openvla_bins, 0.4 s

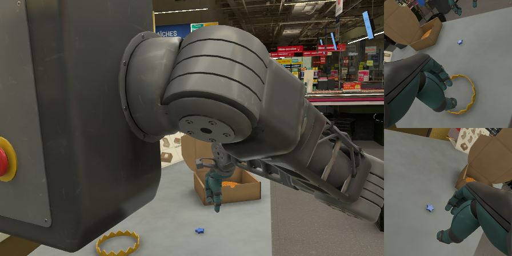R 67 227 964, 3 98 18, -20 -17 96, 47, tips 15 16 125, 21 78 125, 4 78 125, -13 79 122. L -259 254 921, 3 98 17, -73 14 -66, 26, tips 15 -26 124, 21 -67 125, 4 -68 126, -12 -68 122. Base. Camera 1344, -4 -98 -17

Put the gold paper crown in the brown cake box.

121 134 142 128 128 128 124 128 128 128 128 128 128 128 128 128 128 128 128 128 137 129 128 128 128 70 128 128 128 128 128 128 128 128 128 128 128 128 128 128 128
